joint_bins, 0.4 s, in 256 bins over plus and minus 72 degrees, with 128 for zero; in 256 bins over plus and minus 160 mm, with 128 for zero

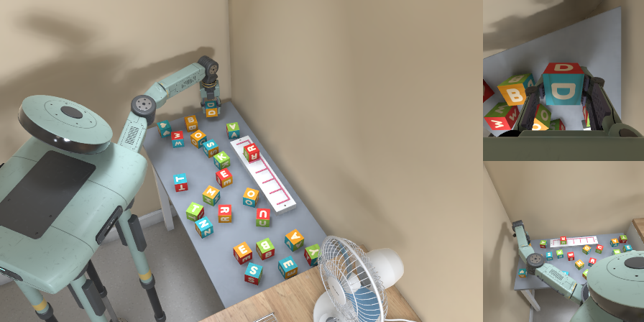R joints -20 100 104 44 73 87 -54, 921 -19 67, 1 0 -100, 52 -86 0, 50. Torso joints 607. Camera -559 -819 1620, 60 27 -75, 39 -92 -1

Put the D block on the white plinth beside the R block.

126 133 122 144 129 131 169 85 128
